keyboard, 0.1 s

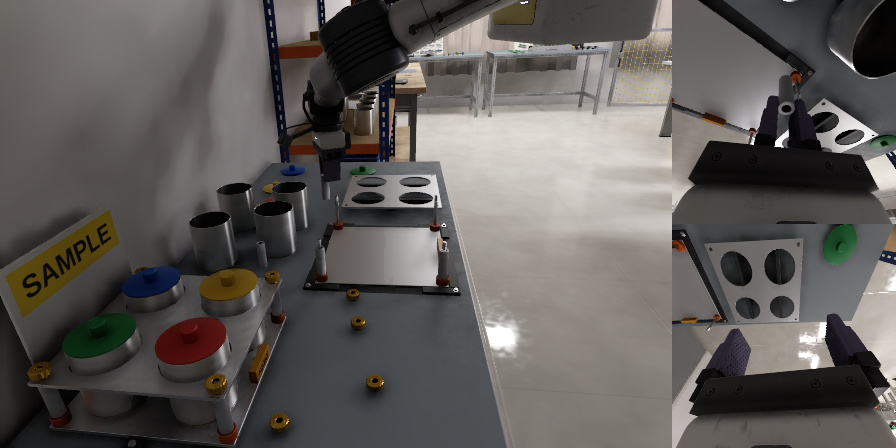R 94 146 1246, 0 100 0, 0 0 100, 94. L -30 310 937, 0 100 0, -26 0 96, 17. Base. Camera 471, -2 42 91, 100 5 0

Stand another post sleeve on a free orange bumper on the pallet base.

L> d6 r5 w9 q1 x8
